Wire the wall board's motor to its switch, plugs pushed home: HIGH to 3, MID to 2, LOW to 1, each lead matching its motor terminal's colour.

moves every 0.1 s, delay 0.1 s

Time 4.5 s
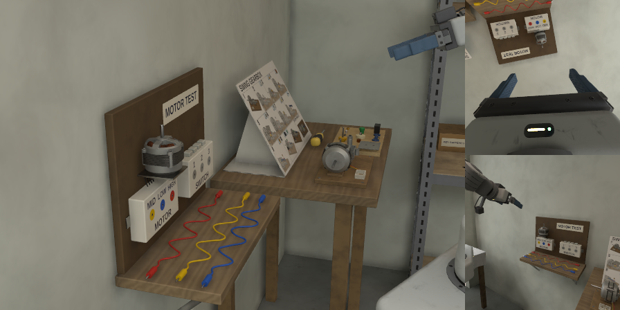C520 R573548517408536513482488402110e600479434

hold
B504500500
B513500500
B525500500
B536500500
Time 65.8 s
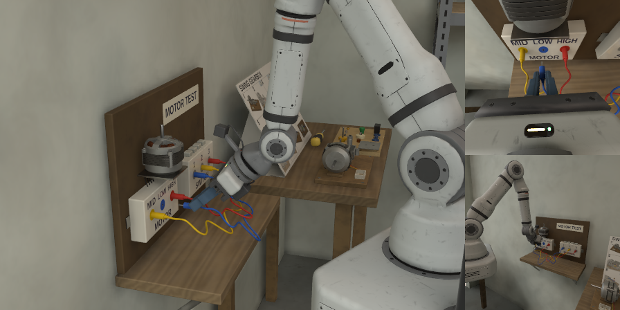C520 R477630529428566520526499596012e535500501

R487502504
R492500503
R495500502
hold
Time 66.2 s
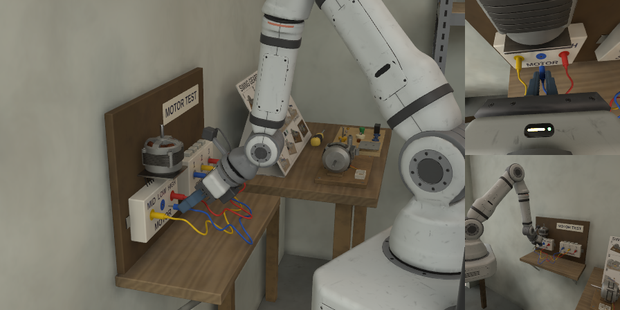C520 R473631530428566522529500596012e533502501

hold
R500499500
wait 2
R497500501
R494500501
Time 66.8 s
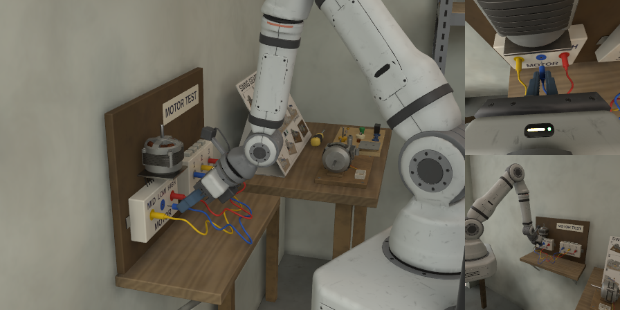C520 R472631530428566522529500596012e533502501

R493500502
R493500502
R494499502
R494499502
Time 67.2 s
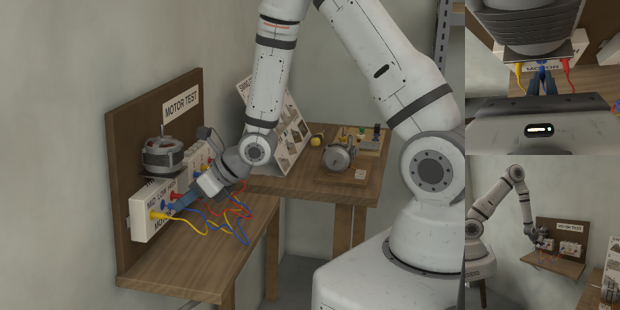C520 R470631531428566522529500596012e532502500

hold
R497500501501500501500
hold
hold
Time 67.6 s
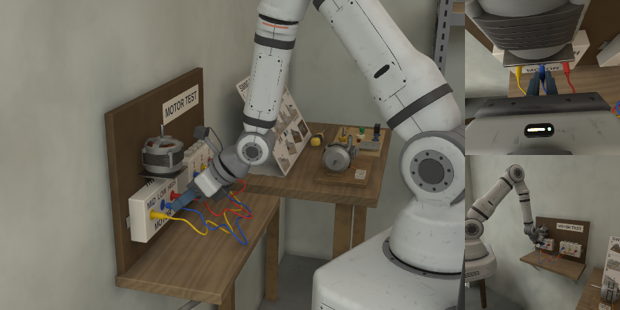C520 R469631531428566523530499596012e531502500

hold
R494500502
R492500503
R490499503
R490499503
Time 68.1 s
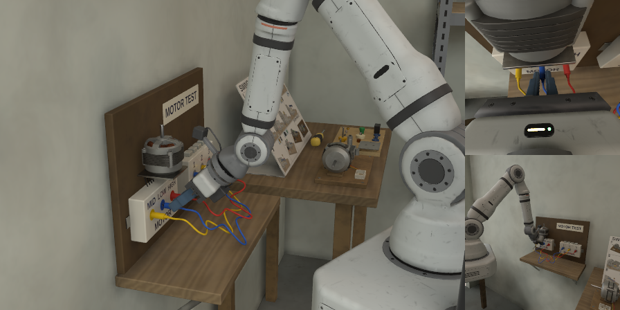C520 R468631532429566523529499596012e531503500

R488499504
R486499504
hold
hold
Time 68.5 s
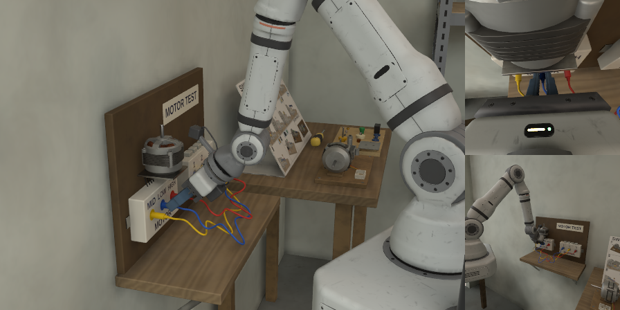C520 R467631532429567523530499595012e530503500

hold
R496500501
R501500500
R502500499
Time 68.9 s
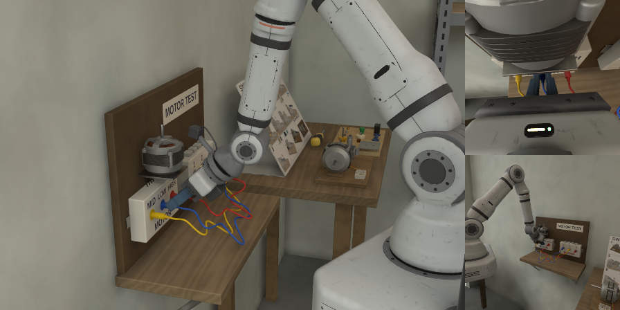C520 R467631532429566523530499596012e531503500

hold
hold
R501500500500500500510
hold
R500500500
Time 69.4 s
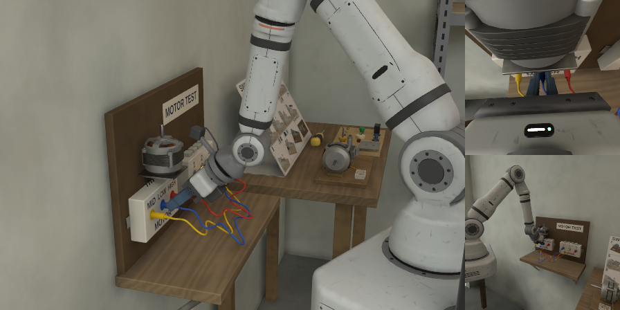C520 R467631532428565523529499596013e530503500

hold
hold
hold
R505493499500500499508
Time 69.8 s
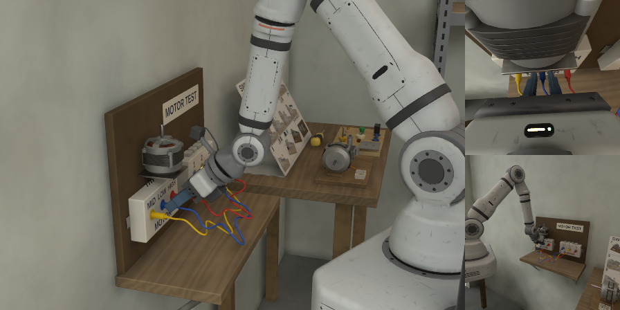C520 R467631532428565523529499596022e530503500

R512485497499500497540
R522474495499500496540
R530468495498500495540
R535467496498500495540
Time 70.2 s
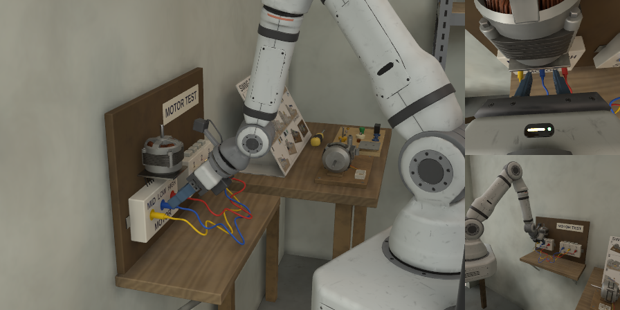C520 R472624531430568522529499596052e540494495

R535469497498500495540
R530476498499500496540
R522482499499500497536
R515489500499500498500
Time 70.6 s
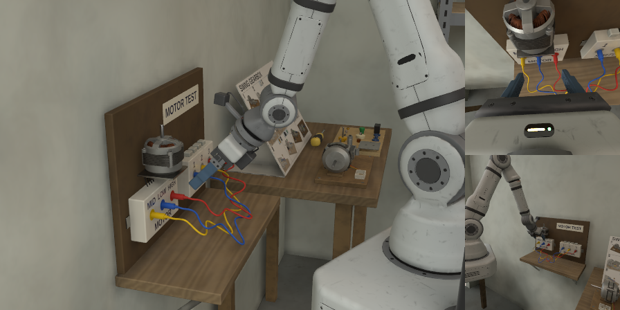C520 R485612530435573521529499596088e555486486

R509493500500500498500
R505496500
R503498500
R502499500
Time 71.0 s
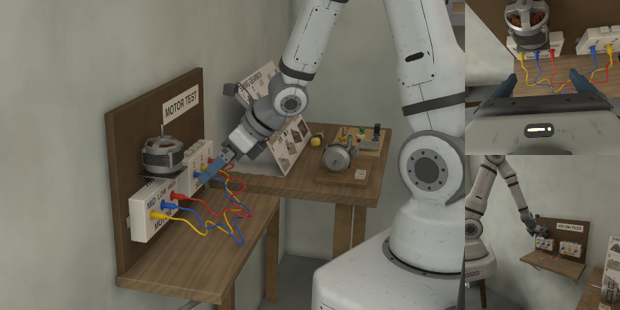C520 R489610530436574520529499596110e558485484

hold
hold
hold
hold
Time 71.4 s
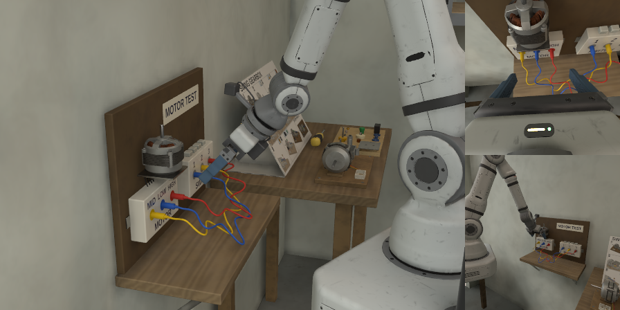C520 R489610530436574520529499596110e558485484

hold
hold
hold
hold
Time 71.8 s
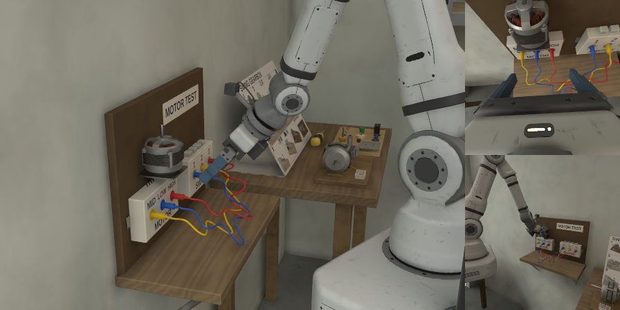C520 R489610530436574520529499596110e558485484

hold
hold
hold
hold
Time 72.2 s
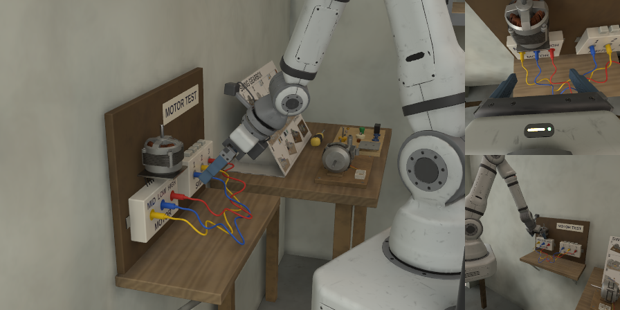C520 R489610530436574520529499596110e558485484

done
